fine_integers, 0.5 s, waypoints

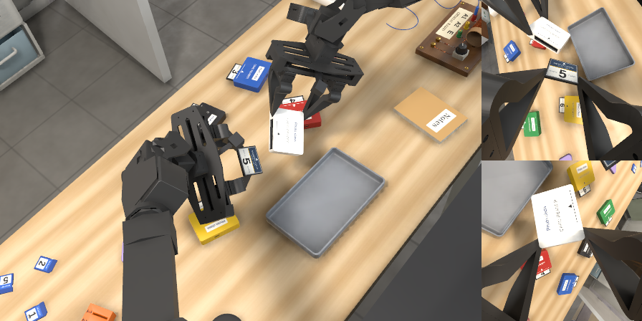R 444 -61 122, 22 48 -85, 51 69 52, 54. L 428 74 147, 3 -65 -76, -74 50 -46, 42. Camera 81 352 790, 44 -36 -82, -74 -66 -11
44383,-6114,12212,8842,28254,8382,5430,42772,7371,14742,11180,-24924,9410,4183

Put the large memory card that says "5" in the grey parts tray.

45723,-6510,8699,16953,28194,8164,4425,35970,5822,9145,16629,-20119,7309,3183
